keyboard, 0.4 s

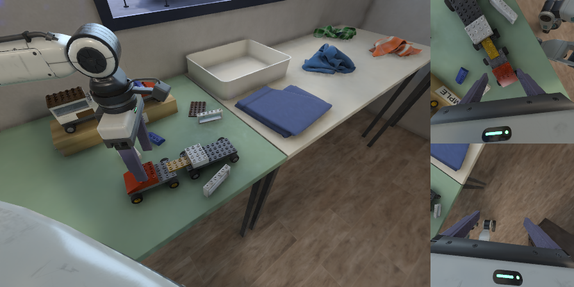R 442 156 206, 0 100 0, 90 0 -44, 128. L -175 368 291, 0 100 0, 11 0 -99, 84. Base. Head 24 46. Camera 464, 0 73 69, 100 0 0

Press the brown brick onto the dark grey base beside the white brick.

B 48 0 -0.1
